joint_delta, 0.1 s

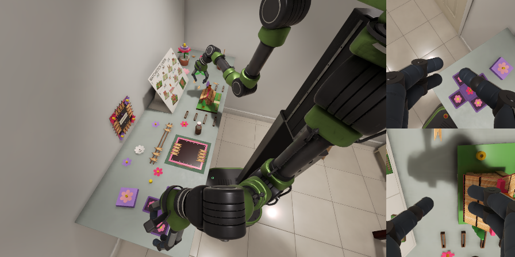R joints 67 2 96 32 -75 125, 305 -600 151, -2 1 -100, -97 23 2, 42, tips 0 -30 145, 12 29 147, -12 29 147. L joints 33 5 137 40 -104 104, 482 398 421, 43 30 -85, 57 -82 0, 20, tips 0 19 145, 12 -18 147, -12 -18 147. Torso joints 816. Base. Camera 418 459 935, -5 -61 -79, -100 2 5

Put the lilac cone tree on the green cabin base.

R559577405531476426501t500500500i500500500m500500500 L500500500500500500501t500500500i500500500m500500500 B500500500
